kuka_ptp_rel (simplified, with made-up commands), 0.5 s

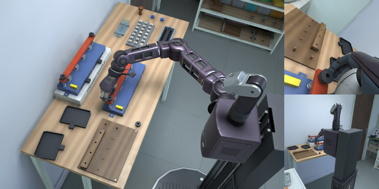R joints 82 55 -87 81 110 -56 -43, 552 -225 97, 0 0 -100, 50 86 0, 39, tips 12 15 105, 21 66 105, 6 67 106, -8 34 55, -18 32 50. Torso joints 703. Base. Camera 381 613 1284, 1 -59 -80, -99 -13 8

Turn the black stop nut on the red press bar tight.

PTP_REL {A1 -0.98, A2 5.13, A3 1.10, A4 4.23, A5 0.20, A6 -0.52, A7 -0.95}
GRIP(34.9)
SET_index({index_x -0.8, index_y -2.7, index_z -0.6})
SET_base({forward 0.1, left -0.2, turn_left -0.05})
